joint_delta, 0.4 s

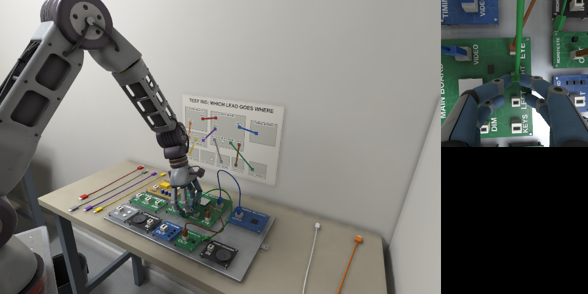R joints -13 30 118 -32 34 -165, 794 34 44, 9 -29 -95, -91 -41 3, 5, tips 18 -9 144, 18 12 145, -18 25 147, -18 -24 147. Torso joints 355. Base. Camera 435 -581 531, 57 74 -35, 80 -60 3

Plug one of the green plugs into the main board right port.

R504499500512501486495t500504498i500492498m500500500r500500500
